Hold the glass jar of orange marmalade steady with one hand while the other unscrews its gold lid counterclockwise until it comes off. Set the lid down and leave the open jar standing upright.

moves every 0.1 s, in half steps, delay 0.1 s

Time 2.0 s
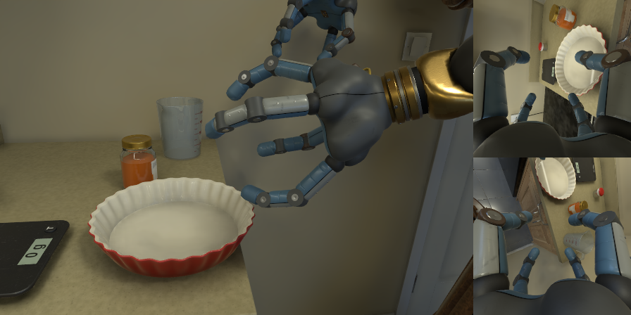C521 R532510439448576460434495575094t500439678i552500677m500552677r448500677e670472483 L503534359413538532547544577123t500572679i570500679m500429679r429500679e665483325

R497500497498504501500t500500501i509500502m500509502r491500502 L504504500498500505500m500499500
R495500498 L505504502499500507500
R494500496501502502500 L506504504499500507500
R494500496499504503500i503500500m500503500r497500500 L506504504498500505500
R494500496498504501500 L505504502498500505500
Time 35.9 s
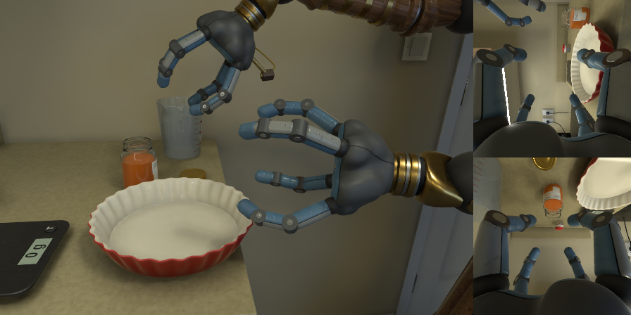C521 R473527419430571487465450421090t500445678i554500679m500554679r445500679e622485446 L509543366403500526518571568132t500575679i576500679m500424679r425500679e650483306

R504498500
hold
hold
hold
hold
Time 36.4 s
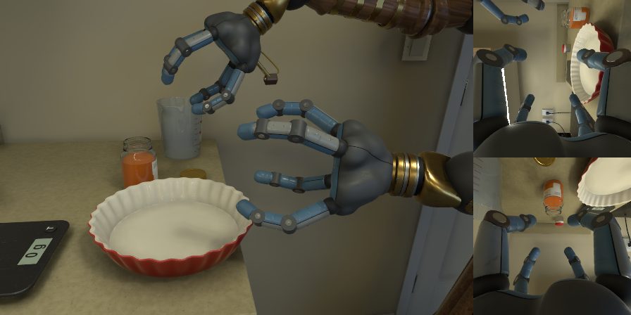C521 R473527420427567487467449421090t500445678i554500679m500554679r445500679e628485446 L508543367403500526519571568132t500575679i576500679m500424679r425500679e650483306

hold
R503498501
hold
hold
hold
hold
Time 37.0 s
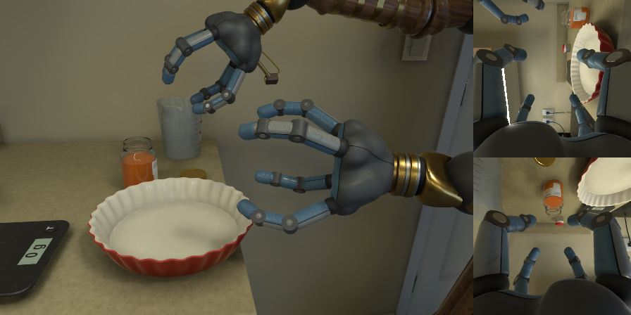C521 R474527420427567487467448421090t500445678i554500679m500554679r445500679e628485446 L508543366403500526519571568132t500575679i576500679m500424679r425500679e650483306

hold
hold
hold
hold
hold
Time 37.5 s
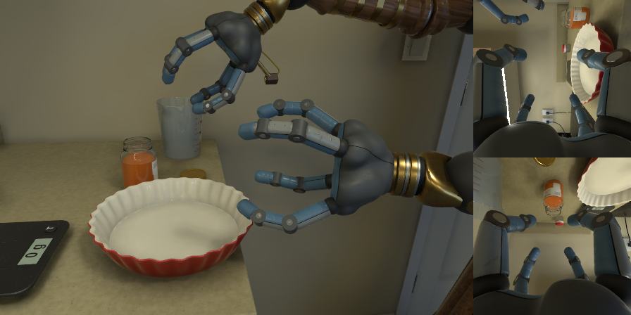C521 R474527420427567487467448421090t500445678i554500679m500554679r445500679e628485446 L509543366403500526519571568132t500575679i576500679m500424679r425500679e650483306

hold
hold
hold
hold
hold
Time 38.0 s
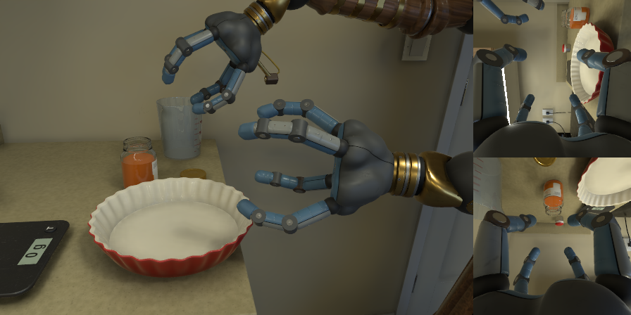C521 R474527420427567487467448421090t500445678i554500679m500554679r445500679e628485446 L509543366403500526519571568132t500575679i576500679m500424679r425500679e650483306

done
